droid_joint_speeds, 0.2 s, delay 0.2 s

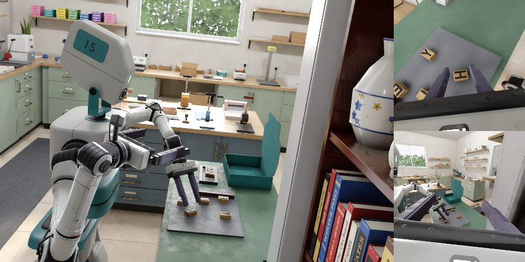R joints 21 59 49 112 -48 88 -8, 330 -317 1330, 47 88 -7, 87 -48 -13, 128. L joints 90 67 -104 133 -118 45 29, 431 139 930, 42 -45 -79, -73 -68 0, 56. Torso joints 373. Base. Camera 449 -1414 1704, -2 96 -29, 99 5 10

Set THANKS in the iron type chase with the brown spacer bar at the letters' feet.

[0.00, 0.00, 0.00, 0.00, 0.00, 0.00, 0.00, 0.00, -0.14, -0.03, -0.03, -0.06, -0.18, -0.08, 0.06, 0.56, -0.001, 0.000, 0.000, 0.00]
